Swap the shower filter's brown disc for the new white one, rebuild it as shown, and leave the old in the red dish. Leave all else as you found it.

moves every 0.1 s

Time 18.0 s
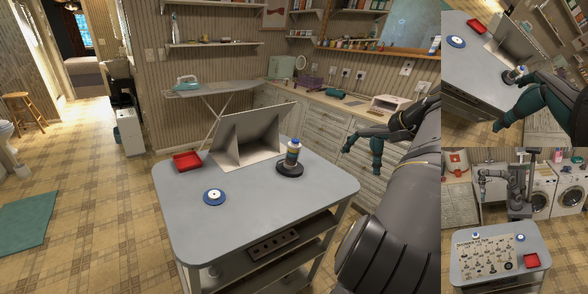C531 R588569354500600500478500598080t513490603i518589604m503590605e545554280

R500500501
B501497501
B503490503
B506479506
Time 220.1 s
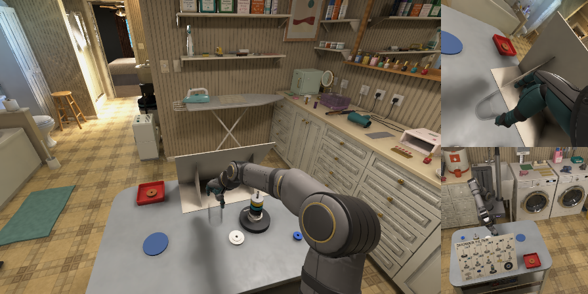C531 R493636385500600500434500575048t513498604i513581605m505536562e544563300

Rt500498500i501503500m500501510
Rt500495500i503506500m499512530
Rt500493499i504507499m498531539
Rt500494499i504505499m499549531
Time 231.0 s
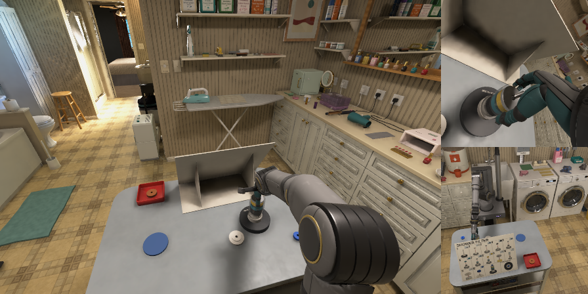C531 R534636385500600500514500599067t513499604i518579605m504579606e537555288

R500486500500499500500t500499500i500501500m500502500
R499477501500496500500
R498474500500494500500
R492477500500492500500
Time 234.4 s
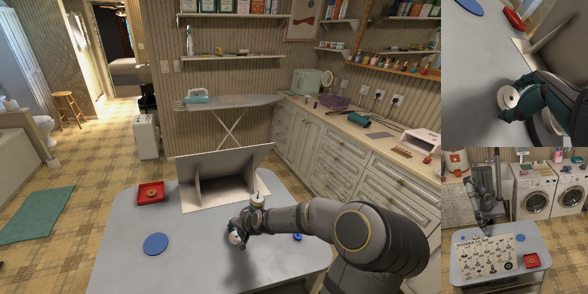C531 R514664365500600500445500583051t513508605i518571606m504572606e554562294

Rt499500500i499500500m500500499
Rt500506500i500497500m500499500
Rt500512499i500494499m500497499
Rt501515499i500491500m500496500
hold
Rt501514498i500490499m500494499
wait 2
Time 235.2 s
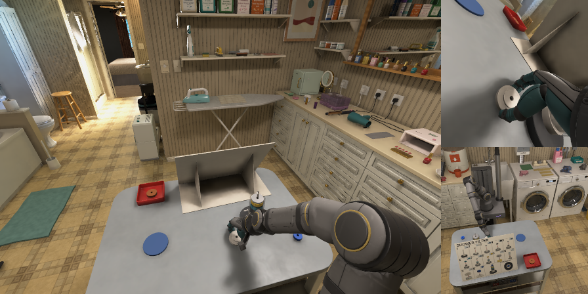C531 R514664365500600500445500583049t513509604i518570605m504571605e554562294

hold
R500494501500501500500
R500487501500502500500
R501476501500506500500
R502468502500509500500
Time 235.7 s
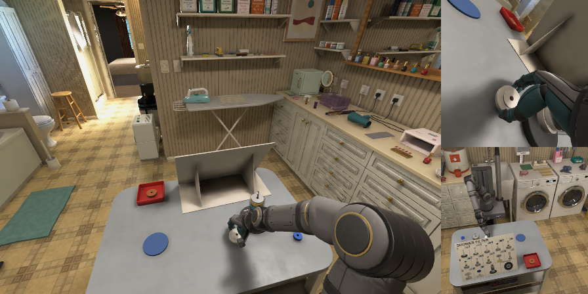C531 R514660365500600500448500585049t513509604i518570605m504571605e553561292

R504458504500514500500
R506451507500517500500
R510448511500520500500
R512448514500522500500
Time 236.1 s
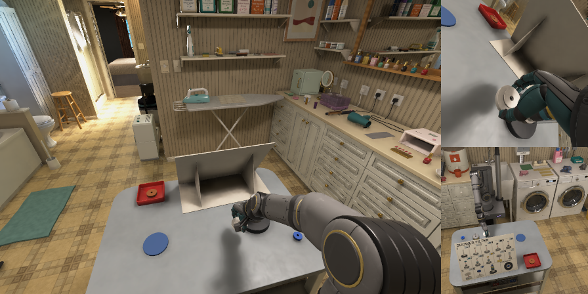C531 R516645367500600500465500594049t513509604i518570605m504571605e543554282

R516450517500523500500
R518452520500523500500
R522455523500523500500
R525458526500523500500
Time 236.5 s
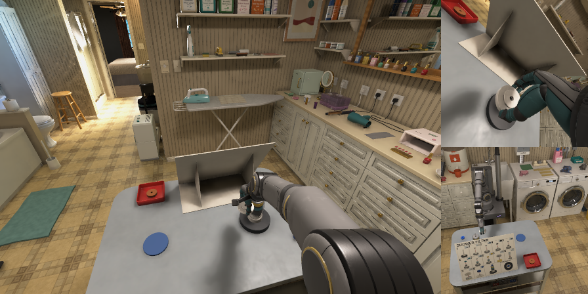C531 R522629374500600500489500599049t513509604i518570605m504571605e533552276

R528464528500521500500
R528472528500518499500
R526483526500514499500
R521492522500510499500
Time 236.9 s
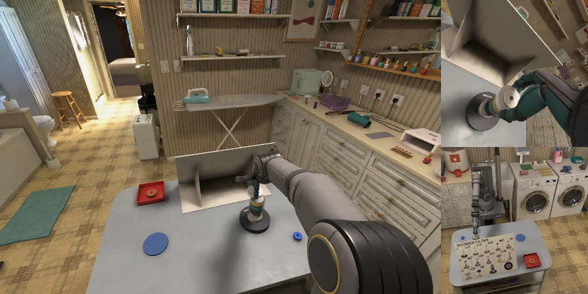C531 R530621382500600500509500600049t513509604i518570605m504571605e537553280

R515500516500507500500
R509505510501505500500
hold
R501504502
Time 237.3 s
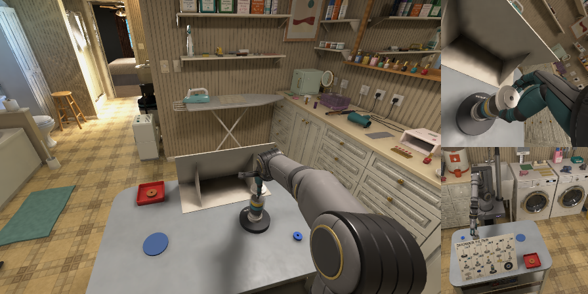C531 R533622385500600500514500599049t513509604i518570605m504571605e539554284

hold
hold
hold
R500502500
R500504499
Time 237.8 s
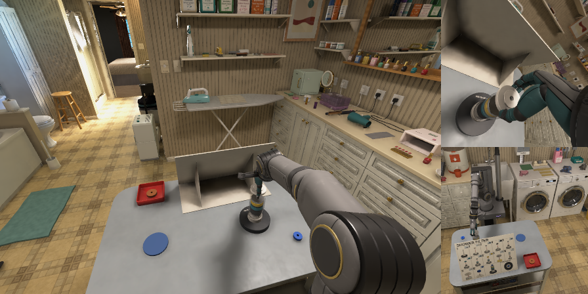C531 R533622385500600500515500599049t513509604i518570605m504571605e539554284

R501506499
R501506499
R501506500
R500505500
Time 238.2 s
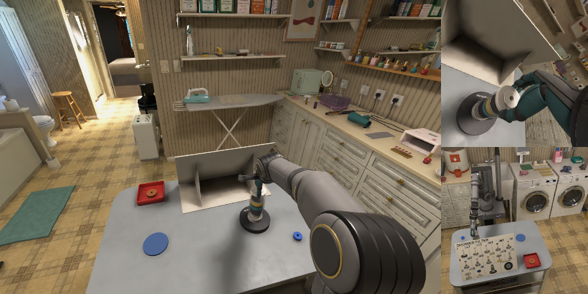C531 R534624385500600500515500599049t513509604i518570605m504571605e539554284

R500504501
hold
Rt502515499m500495500
hold
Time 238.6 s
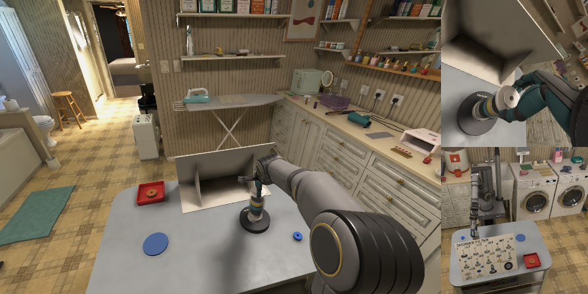C531 R533625385500600500515500599049t513509604i518570605m504571605e540554284

hold
R500503500
R500508500
R500513500
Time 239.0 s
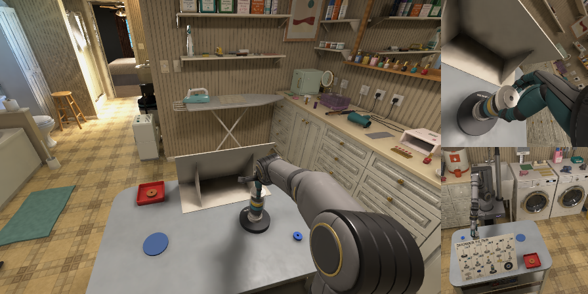C531 R533626385500600500515500599049t514509605i518570605m504571605e540554285

R500516500
R500514500
R500511500
R500507500
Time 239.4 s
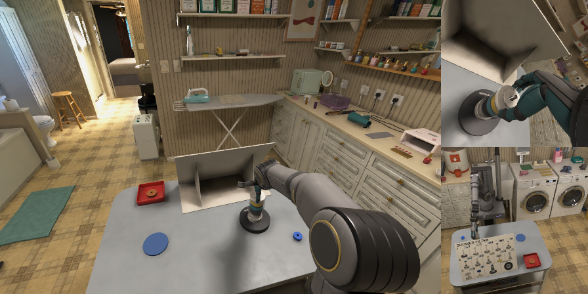C531 R533631385500600500515500599049t514509605i518570605m504571605e540555286

hold
hold
Rt500515498i499491499
hold
hold
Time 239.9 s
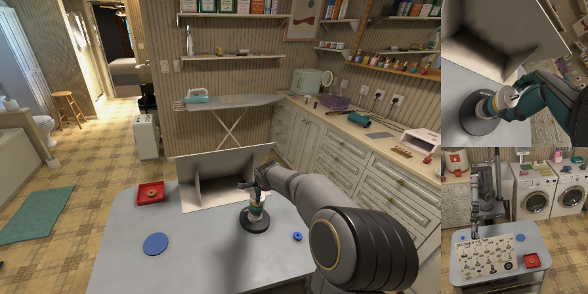C531 R533631385500600500515500599050t514509605i518570605m504572606e540555286

Rt500507500i500495500m500498500
Rt501500500i501500500m500499500
Rt500499500i500501500m500501500
Rt500498500i500501500m500502500
Rt500498500i500502500m500502500
Rt500497500i500503500m500503500
Rt500493500i500507500m500506500
Rm500505500
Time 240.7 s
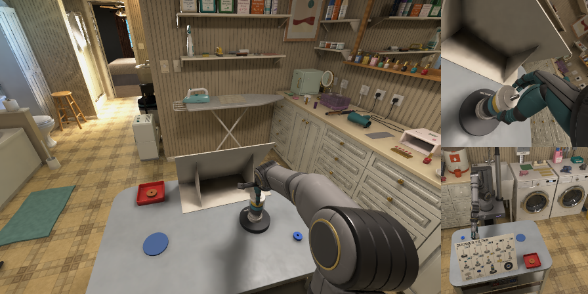C531 R533631385500600500515500599062t514503605i518577605m504577606e540555286

Rt499496500
Ri500501500
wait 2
R500494501
R501488500t500502500i500497500m500498500
R504483499500499500500t500508500i500494500m500492500
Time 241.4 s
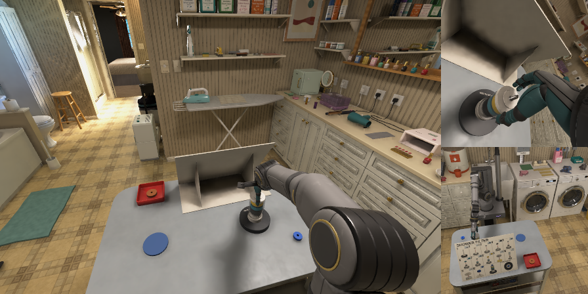C531 R533630385500600500515500599065t513500605i518578605m504579606e540555286

R509484496500498500500t500510500m500490500
R518490492t500504500i500494500m500495500
R526498487500497500500t500504500i500495500m500496500
R536508482500496500500i500497500m500499500e507498486
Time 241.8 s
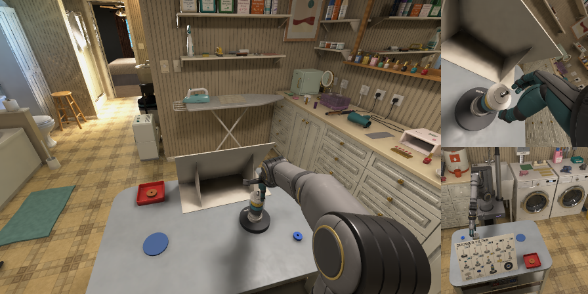C531 R538626383500600500513500599050t513508605i518571605m504570606e540554282

R543516478499495500500t500507499i500496500m500497499
R549524476499494500500t499500500i500499500m500499500
R552530475500494500500t500499500
R551537475500494500500t500498500
